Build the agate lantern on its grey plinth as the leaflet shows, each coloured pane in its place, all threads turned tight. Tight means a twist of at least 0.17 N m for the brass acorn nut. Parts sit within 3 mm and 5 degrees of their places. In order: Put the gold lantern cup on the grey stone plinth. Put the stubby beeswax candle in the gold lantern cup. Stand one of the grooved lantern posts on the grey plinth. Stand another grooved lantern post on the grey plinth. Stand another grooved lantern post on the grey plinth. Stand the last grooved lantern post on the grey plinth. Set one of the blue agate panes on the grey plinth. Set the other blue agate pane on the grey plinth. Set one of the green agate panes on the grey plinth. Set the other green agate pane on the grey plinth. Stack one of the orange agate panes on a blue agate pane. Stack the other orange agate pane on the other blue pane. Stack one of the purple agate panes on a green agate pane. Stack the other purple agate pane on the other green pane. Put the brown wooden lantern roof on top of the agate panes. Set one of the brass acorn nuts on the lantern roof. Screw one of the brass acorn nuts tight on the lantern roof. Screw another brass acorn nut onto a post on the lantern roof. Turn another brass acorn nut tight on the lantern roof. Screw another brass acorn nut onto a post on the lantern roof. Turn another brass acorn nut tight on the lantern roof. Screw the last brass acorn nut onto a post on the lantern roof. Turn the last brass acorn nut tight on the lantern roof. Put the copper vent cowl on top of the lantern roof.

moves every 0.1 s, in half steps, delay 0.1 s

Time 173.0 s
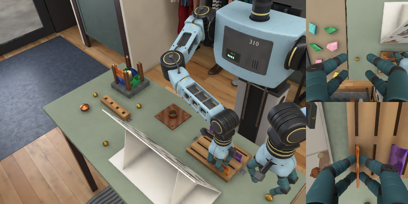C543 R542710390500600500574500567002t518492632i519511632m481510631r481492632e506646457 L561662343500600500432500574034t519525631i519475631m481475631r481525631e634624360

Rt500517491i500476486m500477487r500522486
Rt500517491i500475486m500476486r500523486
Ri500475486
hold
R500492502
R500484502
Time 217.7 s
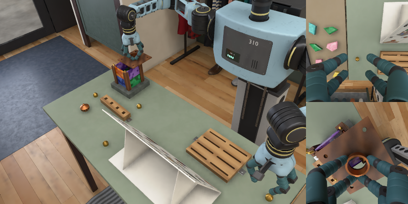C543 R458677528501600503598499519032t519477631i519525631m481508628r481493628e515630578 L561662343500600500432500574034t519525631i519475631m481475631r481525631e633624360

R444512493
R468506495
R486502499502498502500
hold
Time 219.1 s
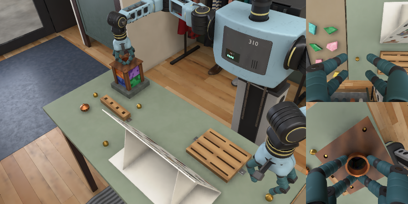C543 R448682526500600506598499522032t519477631i519525631m481508628r481493628e506629574 L561662343500600500432500574034t519525631i519475631m481475631r481525631e633624360

hold
R502506500500500502500
hold
hold
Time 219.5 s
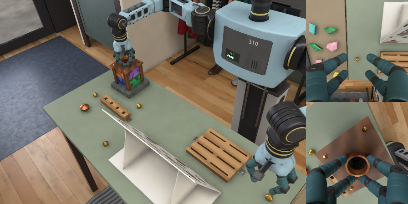C543 R448683526500600506598499522032t519477631i519525631m481508628r481493627e506629574 L561662343500600500432500574034t519525631i519475631m481475631r481525631e633624360

hold
R502498502t499514495i501478492m501497499r501501499
Rt500505499i500491498m500499500r500501500
Rt500499500i500501500m500501500r500499500
Rt500497500i500503500m500503500r500497500
Rt500496500i500505500m500505500r500495500
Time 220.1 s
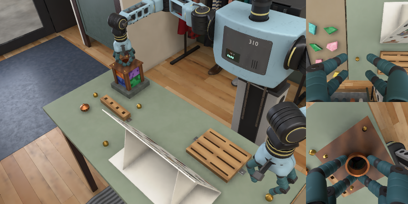C543 R448683526499600506598500522037t519475631i519527631m481509628r481492627e507629574 L561662343500600500432500574034t519525631i519475631m481475631r481525631e633624360

Rt500488500i500512500m500524502r500476503
R502498500t500488500m500529502r500474503
Rt499494500i500505500m500521502r500480503
Rt499503500i500497499m500502501r500498501
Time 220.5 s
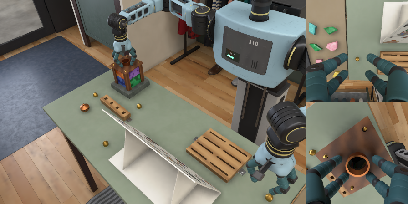C543 R448683526499600506598500522057t519464631i519537631m481530630r481472630e507629574 L561662343500600500432500574034t519525631i519475631m481475631r481525631e633624360

R502486500t500512500i500488500m500496501 L506508505500494500500
R502470500t500510500r500505500 L509520511500484500500
R505458494t500505500i500495500m500495500r500504500 L520546524500466500500
R510456483498500500500m500499500r500501500 L531574535500446500500
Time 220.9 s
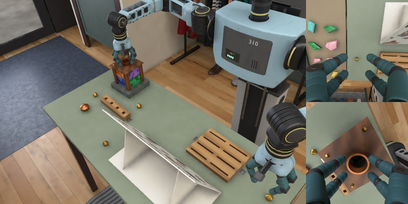C543 R448681526499600506598500522038t519473631i519528631m481529631r481473631e506629574 L561664344500600500429500570034t519525631i519475631m481475631r481525631e634625360

R516466451496500500500t500505499i500493498m500492498r500509498 L540604550500424500500
R525482420492500499500t500501500i500499500m500499500r500501500 L549626559500406502500
R528494410492500497500t500503499i500495499m500495499r500505499 L552640567502396502500
R525502420492500497500t500499501i500501501m500501501r500497501 L556646571502392502500
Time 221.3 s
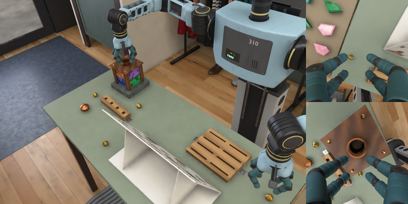C543 R450676518499600503598500522032t518476631i519525631m481525630r481478630e504629572 L567680351500600499406501535034t519525631i519475631m481475631r481525631e642629362

R517502447 L552640569502396500500
R510502473496500500500m500501501 L548626565502404500500
L540600552502424500500
L531572539500444500500
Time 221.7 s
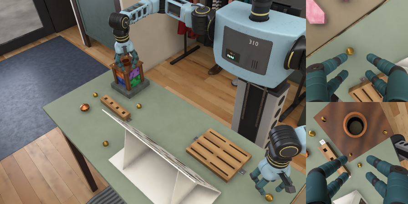C543 R453676509500600501598500522034t518475631i519525631m481525631r481476631e500629569 L575703362500600500402500479034t519525631i519475631m481475631r481525631e650634365

L518544524500466500500
Le502494498
L506508505
hold
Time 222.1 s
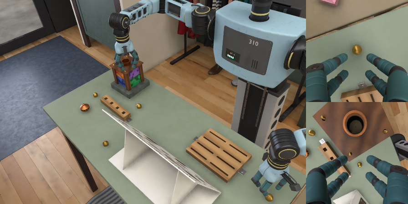C543 R453676509500600500598500522034t518475632i519526631m481525631r481475631e500629569 L578710366500600500408500461034t519525631i519475631m481475631r481525631e652636366

hold
hold
R502498500
hold
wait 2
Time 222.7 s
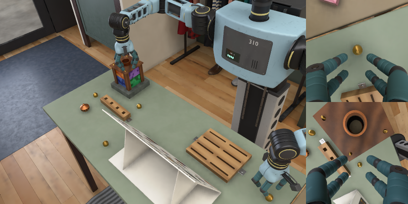C543 R453676509500600500598500522034t518475632i519526631m481525631r481475631e500629569 L578710366500600500408500460034t519525631i519475631m481475631r481525631e652635366

L502500498
hold
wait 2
L502512500
L500526500
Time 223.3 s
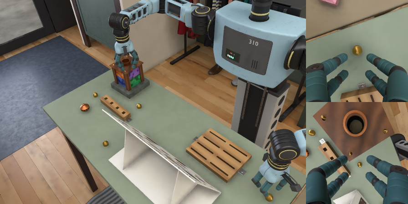C543 R453676509500600500598500522034t518475632i519526631m481525631r481475631e500629569 L578711365500600500408500460034t519525631i519475631m481475631r481525631e652635366

L500540502
L500548502
L502544502
L502534500
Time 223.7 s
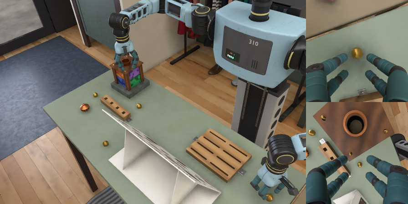C543 R453676509500600500598500522034t518475632i519526631m481525631r481475631e500629569 L578717365501600500408501460034t519525631i519475631m481475631r481525631e650636366

L502522500500500502500
L502512500t500494500i500506500m500506500r500494500
L502506500t500497500i500502500m500502500r500498500
L502504500t500494499i500509498m500509498r500491498
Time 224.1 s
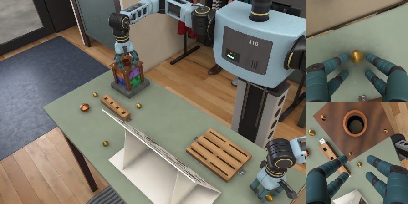C543 R453676509500600500598500522034t518475632i519526631m481525631r481475631e500629569 L578721365500600500408500460029t519523631i519477631m481477631r481523631e649637365

Lt500495500i500505500m500505500r500495500
Lt500495500
Lt500501501i500498501m500503501r500497501
Lt500501500m500504501r500496501
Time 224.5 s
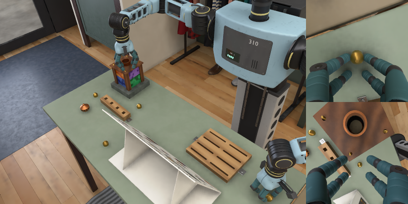C543 R453676509500600500598500522034t518475632i519526631m481525631r481475631e500629569 L578721365500600500408500460022t519519631i519480631m481483631r481517631e649637365

Lt500495498i500508498m500506498r500494498
Lt500489497i500515495m500512495r500488495
Lt500485495i500521492m500517492r500484492
Lt500487495m500513493
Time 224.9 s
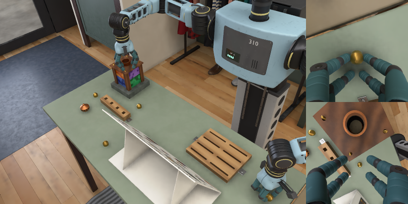C543 R453676509500600500598500522034t518475632i519526631m481525631r481475631e500629569 L578721365500600500408500460020t519517631i519481631m481491629r481509629e649637365

Lt500487495i500522491m500510496r500490496
Lm500508496r500491496
hold
hold
R509486493 L502488502
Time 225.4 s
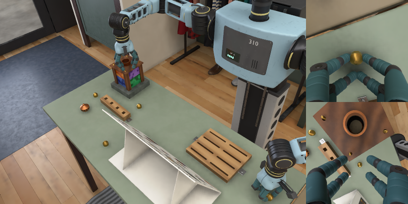C543 R453676509500600500598500522034t518475632i519526631m481525631r481475631e500629569 L578721365500600500408500460019t519516630i519481631m481494627r481506627e649637365

R517472485 L500472502
R531446471 L491442507t500492497i500517494m500503499r500497499
R542428462 L479414514t500495499i500512497m500498501r500502501
R540428461 L462388525i500513496m500499500r500501500
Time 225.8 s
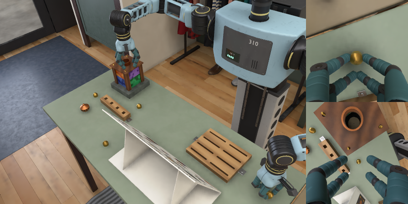C543 R456671506500600500598500522034t518475632i519526631m481525631r481475631e499629569 L577715366500600500408500460019t519516630i519481631m481494628r481506628e650637365

R533442469 L447376531t500492498i500515495m500502499r500498499
R520464482 L439378537t500490497i500516494m500505498r500495498
R511482493 L440390537t500488495i500518493m500507497r500494497
L451416532t500487495i500520492m500508496r500492496
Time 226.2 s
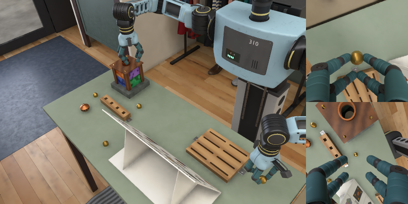C543 R460662501499600500598500522034t518475632i519526631m481525631r481475631e496629566 L569697370500600500408499460019t519517631i519482631m481493628r481506628e646634363

L466442523t500486495i500521491m500509496r500491496
L481466514t500487495i500522491
hold
hold
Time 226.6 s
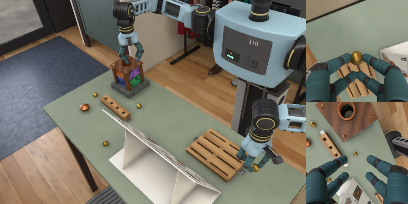C543 R461662501500600500598500522034t518475632i519526631m481525631r481475631e496629566 L563687374500600500408500460018t519516631i519482631m481494627r481506628e639631361

hold
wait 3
B499498500
B498492500
B496483500
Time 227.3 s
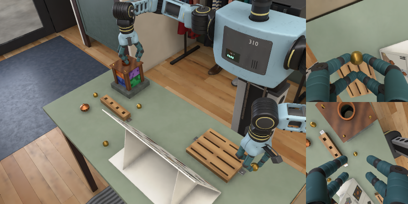C543 R461662501500600500598500522034t518475632i519526631m481525631r481475631e496629566 L563687374500600500408500460018t519516631i519482631m481494628r481506628e638631361

B493474499
B491465499
B489458499
B488451499
